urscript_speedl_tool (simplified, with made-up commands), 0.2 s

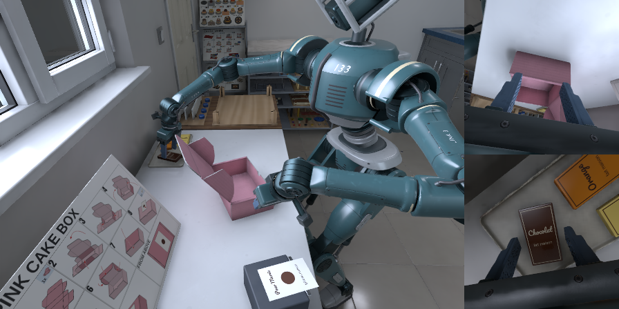R -293 602 981, -20 98 9, 39 0 92, 66. L 77 513 552, -19 82 54, -94 0 -34, 57. Base. Camera 641, -2 54 84, 100 4 0

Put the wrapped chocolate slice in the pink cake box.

right: speedl(in_tool([-0.011, 0.004, 0.070, 0.00, 0.00, 0.00]), a=5)
right: rq_move(103)
left: speedl(in_tool([0.000, 0.000, 0.000, 0.00, 0.00, 0.00]), a=5)
left: rq_move(123)
set_base([0.000, 0.000, 0.00])
